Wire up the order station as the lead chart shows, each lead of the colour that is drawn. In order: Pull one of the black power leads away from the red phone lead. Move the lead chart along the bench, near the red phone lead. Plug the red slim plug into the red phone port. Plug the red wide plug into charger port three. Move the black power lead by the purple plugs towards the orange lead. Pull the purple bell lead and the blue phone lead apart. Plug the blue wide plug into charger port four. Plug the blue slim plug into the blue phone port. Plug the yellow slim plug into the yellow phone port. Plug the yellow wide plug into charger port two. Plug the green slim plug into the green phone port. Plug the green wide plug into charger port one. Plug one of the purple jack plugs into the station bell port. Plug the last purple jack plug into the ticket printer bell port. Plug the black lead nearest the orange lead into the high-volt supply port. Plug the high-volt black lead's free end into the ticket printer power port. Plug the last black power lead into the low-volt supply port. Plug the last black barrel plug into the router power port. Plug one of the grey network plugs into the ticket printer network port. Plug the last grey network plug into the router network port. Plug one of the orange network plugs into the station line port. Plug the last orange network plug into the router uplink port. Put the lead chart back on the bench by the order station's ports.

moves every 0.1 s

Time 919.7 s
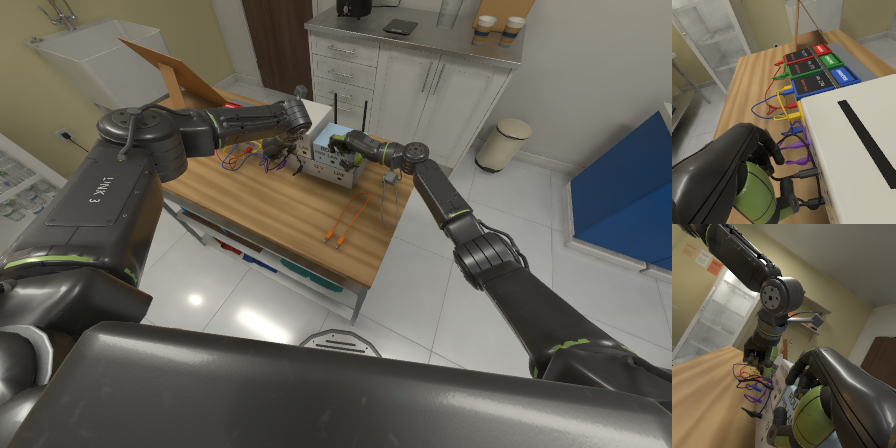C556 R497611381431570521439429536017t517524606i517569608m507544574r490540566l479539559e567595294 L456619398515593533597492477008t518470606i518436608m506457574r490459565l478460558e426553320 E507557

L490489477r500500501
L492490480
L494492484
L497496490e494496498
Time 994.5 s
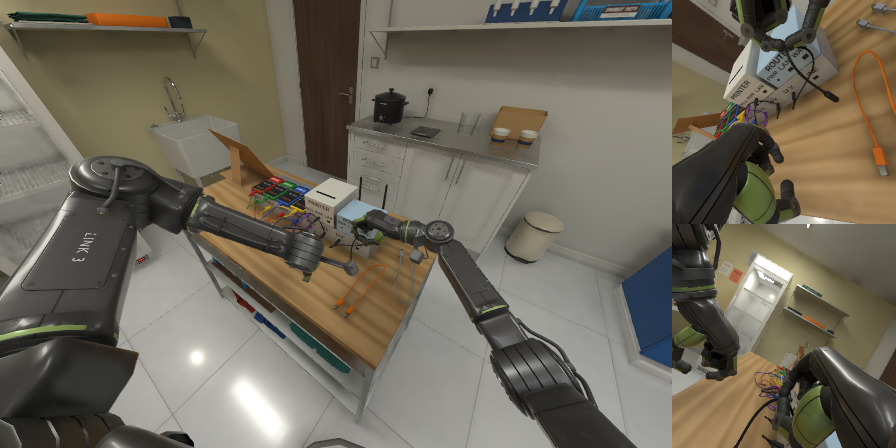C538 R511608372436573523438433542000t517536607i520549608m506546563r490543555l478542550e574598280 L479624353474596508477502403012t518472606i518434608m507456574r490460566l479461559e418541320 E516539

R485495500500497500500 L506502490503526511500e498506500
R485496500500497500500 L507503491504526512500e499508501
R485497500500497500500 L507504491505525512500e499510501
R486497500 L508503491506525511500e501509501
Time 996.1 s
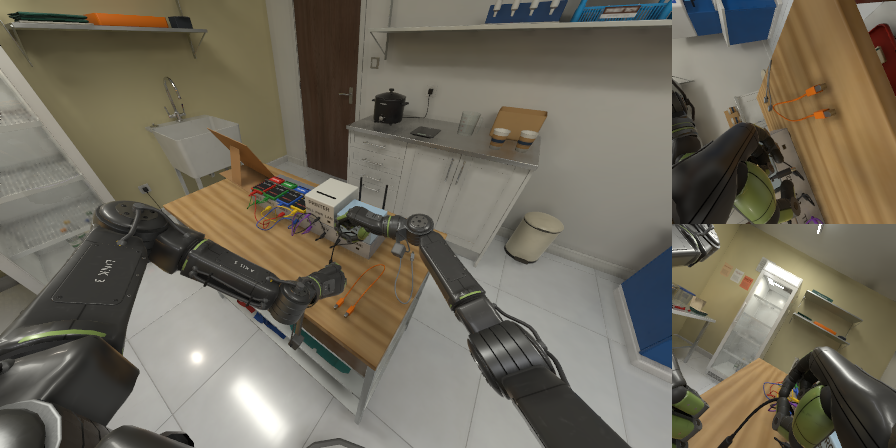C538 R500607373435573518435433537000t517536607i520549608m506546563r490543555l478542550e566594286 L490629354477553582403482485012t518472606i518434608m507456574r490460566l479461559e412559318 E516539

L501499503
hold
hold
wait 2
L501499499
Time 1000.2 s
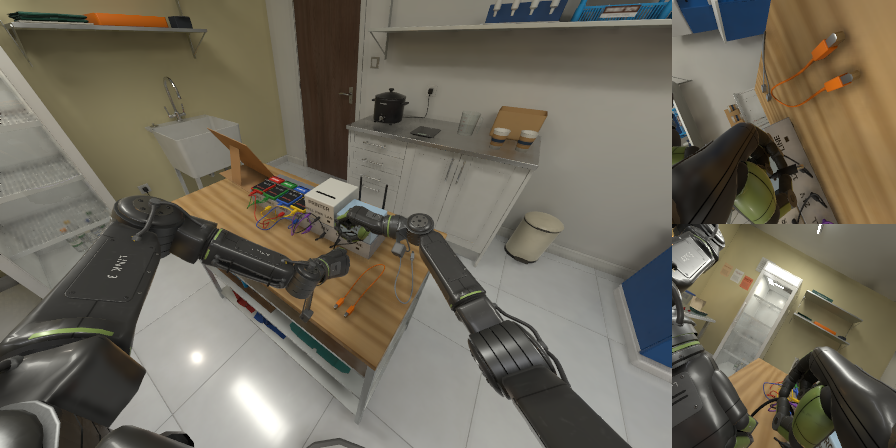C538 R500607373435573518435433537000t517536607i520549608m506546563r490543555l478542550e566594286 L493630369477549584403480485000t518465606i519445608m507456567r491460559l479460553e418558321 E516539

Lt503479487i504519486m500500497l500499498
Lm500500497r499499498
Li504520486m500499498
Lm500499498l500499499
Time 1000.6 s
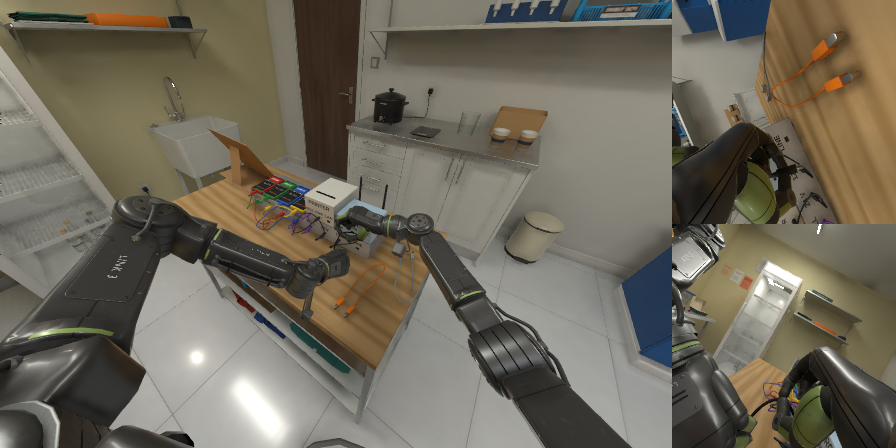C538 R500607373435573518435433537000t517536607i520549608m506546563r490543555l478542550e566594286 L493630369477549584403480485000t517464606i519446608m507456564r490459557l479459552e418558321 E516539

Lt503480488r500499499
Ri502490492r500500501
Rt501506496i501497495m500500502r500499502l500499501
Rt500496499i498510499m500498507r500497506l501499503 Lr500499499
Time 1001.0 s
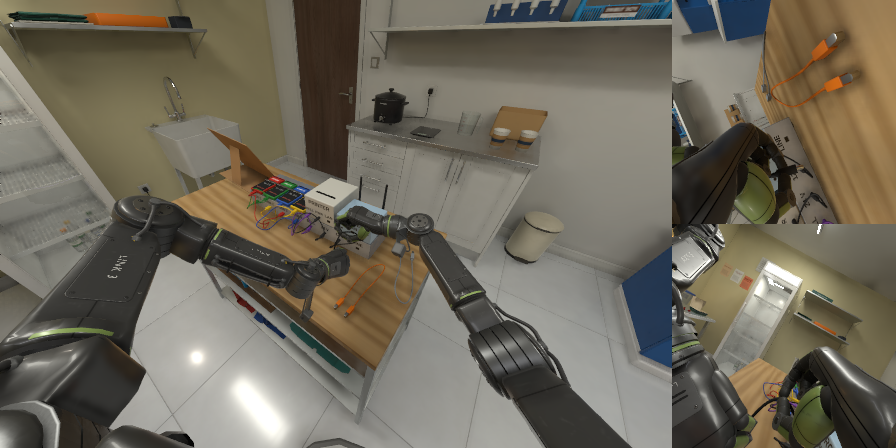C538 R500607373435573518435433537000t517536606i520550607m506545564r490543557l478541551e566594286 L493630369477549584403480485000t517464606i519446608m507455563r490458557l478458551e418558321 E516539

Rt500489500i498519500m500499507r500498505l501498507
Rt500488502i497519501m500500505r500498507l501499505
Rt500491502m500501504r500499505
Rt500497500i499504500m500499505r500500504l500500502
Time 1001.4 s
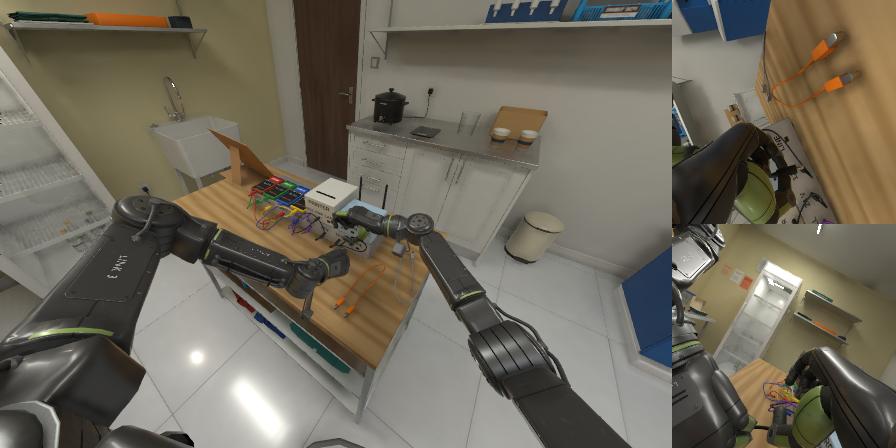C538 R500607373435573518435433537018t517524607i517570608m506545572r490540565l479540557e566594286 L493630369477549584403480485000t517464606i519446608m507455563r490458556l478458551e418558321 E516539

hold
R501498498m500499502l500500502
R506493497
R511488496
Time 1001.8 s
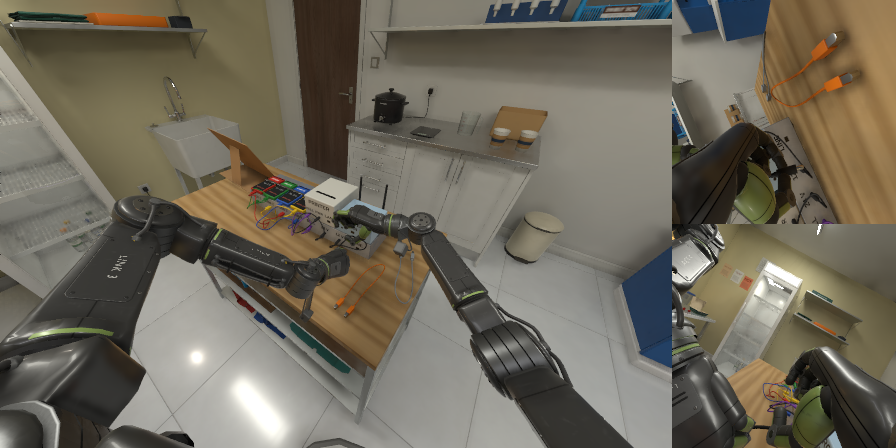C538 R501605372435574518435433537017t517524606i517570608m506543575r490541566l479540559e567594285 L493630369477549584403480485000t517464606i519446608m507455563r490458556l478458551e418558321 E516539

R513485495
R513485495e512494500
R512486495
R510488496
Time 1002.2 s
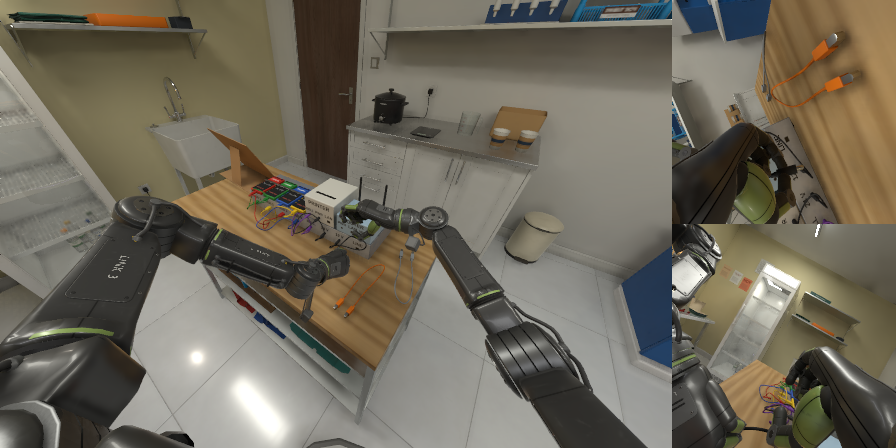C538 R506600371435573518435433537017t517524606i517570608m506543575r490541566l479540559e572593285 L493631369477549584403480485000t517464606i519446608m507455563r490458556l478458551e418558321 E516539

R506493497
hold
R500498498
hold
R502499498
R507500497500501501500
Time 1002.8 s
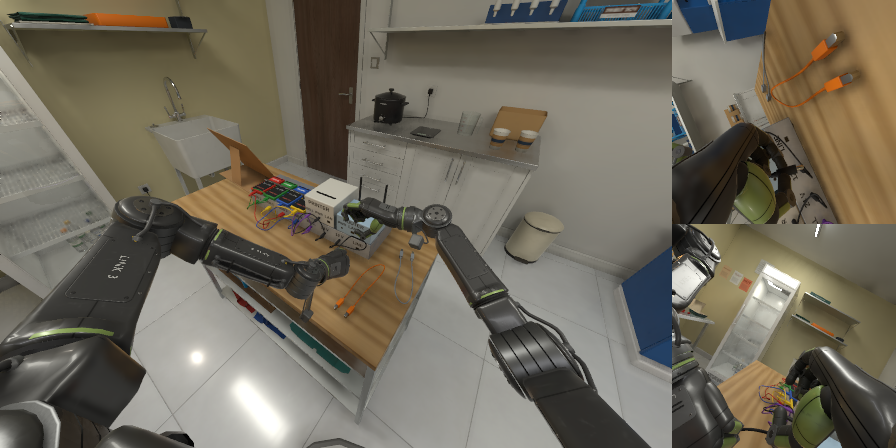C538 R507599371435573518435433537017t517524606i517570608m506543575r490541566l479540559e573593284 L493631369477549584403480485000t517464606i519446608m507455563r490458556l478458551e418558321 E516539

R513501496500503501500 L500498498499500500500
R519502494501505501500 L499495498495499498500
R522502494501505502500 L498490497490498496500
R525504494501506502500 L497485495484498494500
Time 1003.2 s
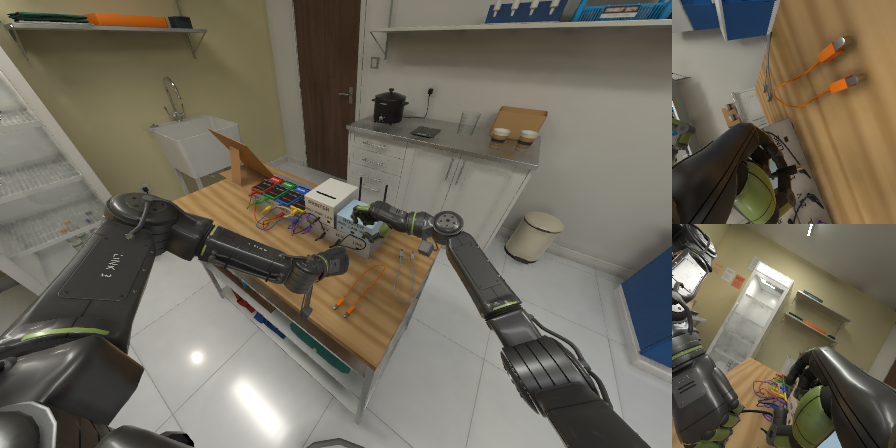C538 R514600369434572523439432540017t517524606i517570608m506543575r490541566l479540559e578597280 L493629369477556580403482485000t517464606i519446608m507455563r490458556l478458551e416556320 E516539

R525505494501506502500 L495482495479497493500
R525507495501506501500 L493480495475496492500
R524508497501505501500 L493479495474495491500e492470493
R519510500501504501500 L494481495476495491500
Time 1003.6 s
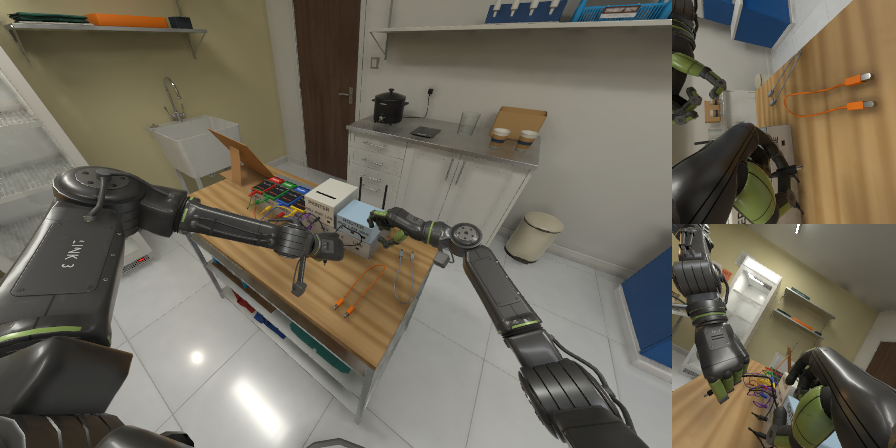C538 R525604368435570529444430544017t517524606i517570608m506543575r490541566l479540559e584601274 L490622366482582555402488485000t517464606i519446608m507455563r490458556l478458551e411543317 E516539

R513510502501503501500 L493483496478494492500e495480494
R510512503501502500500 L492482496479492492500e490497494
R510514504500502500500 L490482495479488490500e483508492
R509515505500502500500 L487485495481484490500
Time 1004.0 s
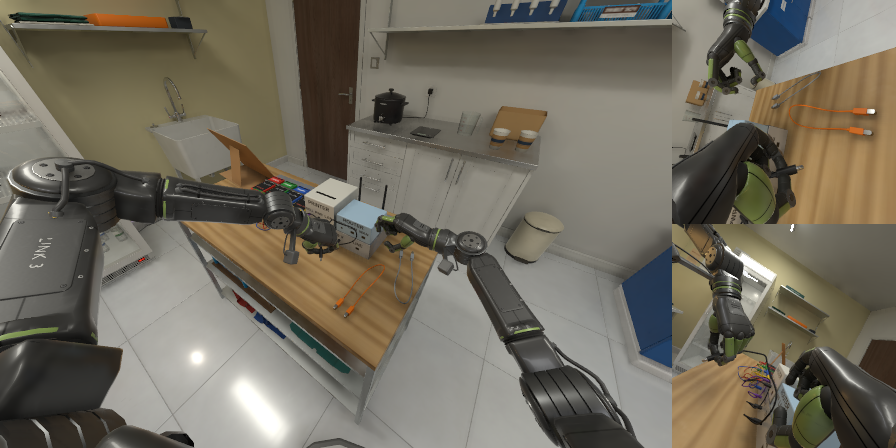C538 R530609370436570532446429546017t517524606i517570608m506543575r490541566l479540559e583603273 L486616364489596525403496475000t517464606i519446608m507455563r490458556l478458551e406540314 E516539

R508514505500502500500 L485487497484480491500
R507513504 L485490498490476493500
R506510503 L485493498495473495500
R504506501 L486496499499472497500e490503493
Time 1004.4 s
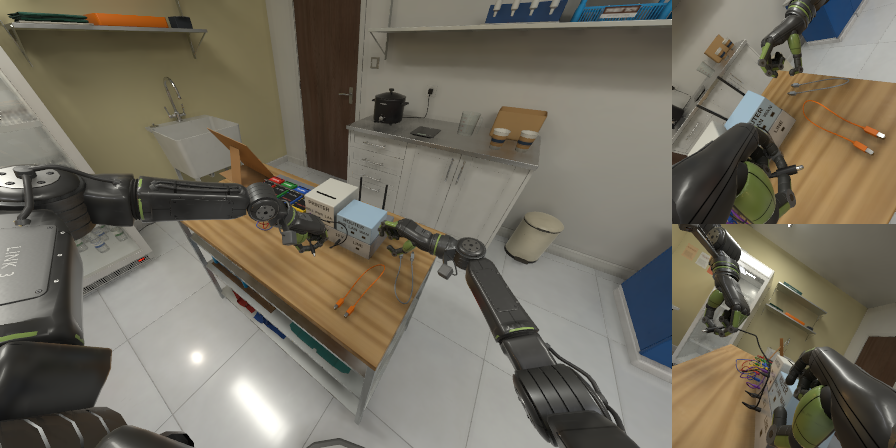C538 R533615373436570533447429547017t517524606i517570608m506543575r490541566l479540559e581603274 L480612363496600506417500444000t517464606i519446608m507455563r490458556l478458551e399539309 E516539

L486498500501472499500
R501500499 L486499501501472499500t505480488
R501499499 L487500501501472498500
L487501501501472498500
